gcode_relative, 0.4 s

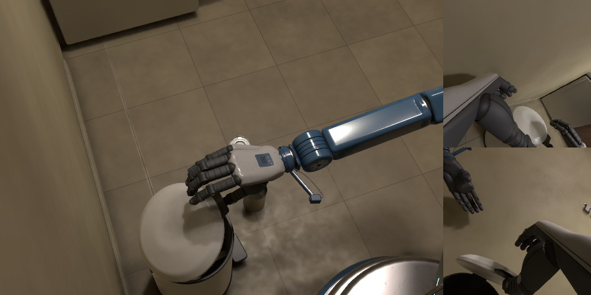R 640 -61 518, 57 56 -59, 42 42 80, 91, tips 21 10 177, 30 122 178, 6 122 178, -18 123 173, -39 126 155. L 549 232 624, 33 -88 -32, -86 -43 27, 136, tips 21 15 175, 30 -148 177, 6 -149 178, -18 -150 173, -40 -147 146. Camera 395 388 1734, 20 -43 -88, -90 -43 0

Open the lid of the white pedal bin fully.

T1 G91 G1 X37.0 Y47.9 Z71.7 A2.4 B-2.6 C-0.2 S87.0
T1 M100 (thumb) 0.0 1.0 -0.1
T2 G91 G1 X0.0 Y-0.1 Z0.0
